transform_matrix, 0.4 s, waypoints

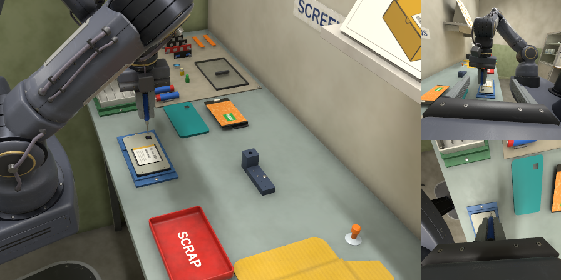R 370 -73 77, 0 0 -100, 96 -29 0, 12. L 371 100 163, -21 -98 0, -98 21 0, 94. Base. Camera -14 -908 640, 46 68 -58, 83 -55 1
right matrix: 0.292 0.957 0.000 0.370 0.957 -0.292 -0.003 -0.073 -0.003 0.001 -1.000 0.077; gripper: 0.012
left matrix: -0.003 -0.979 -0.205 0.371 0.003 0.205 -0.979 0.100 1.000 -0.004 0.003 0.163; gripper: 0.094
base: 0.000 0.000 0.000

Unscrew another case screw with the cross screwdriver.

right matrix: -0.592 0.806 0.003 0.370 0.806 0.592 0.001 -0.073 -0.001 0.003 -1.000 0.074; gripper: 0.000
left matrix: -0.003 -0.979 -0.206 0.371 0.003 0.206 -0.979 0.100 1.000 -0.004 0.002 0.163
